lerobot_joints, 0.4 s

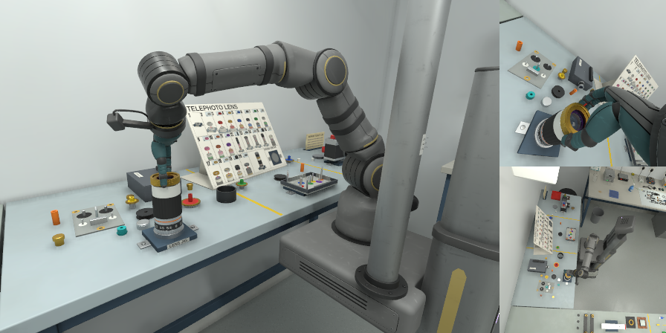R joints -60 29 20 72 -45 90 106, 293 413 141, 0 0 -100, 91 -41 0, 59, tips 15 4 105, 21 75 106, 5 75 105. Torso joints 462. Base. Camera -224 624 314, 73 -63 -27, -65 -76 2
{"j1.pos": -60.1, "j2.pos": 28.7, "j3.pos": 19.5, "j4.pos": 72.1, "j5.pos": -45.2, "j6.pos": 90.3, "j7.pos": 105.8, "grip.pos": 73, "thumb_x.pos": 14.7, "thumb_y.pos": 3.9, "thumb_z.pos": 104.5, "index_x.pos": 21.0, "index_y.pos": 75.4, "index_z.pos": 105.7, "middle_x.pos": 5.1, "middle_y.pos": 75.4, "middle_z.pos": 105.4, "t1.pos": 461.5, "forward.pos": 0.0, "left.pos": 0.0, "turn_left.pos": 0.0}

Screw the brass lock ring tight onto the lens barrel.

{"j1.pos": -43.8, "j2.pos": 9.1, "j3.pos": 25.6, "j4.pos": 98.4, "j5.pos": -36.1, "j6.pos": 48.6, "j7.pos": 57.7, "grip.pos": 87, "thumb_x.pos": 12.7, "thumb_y.pos": -2.2, "thumb_z.pos": 104.6, "index_x.pos": 20.0, "index_y.pos": 80.3, "index_z.pos": 105.7, "middle_x.pos": 5.2, "middle_y.pos": 80.8, "middle_z.pos": 105.4, "t1.pos": 461.5, "forward.pos": 0.0, "left.pos": 0.1, "turn_left.pos": 0.0}
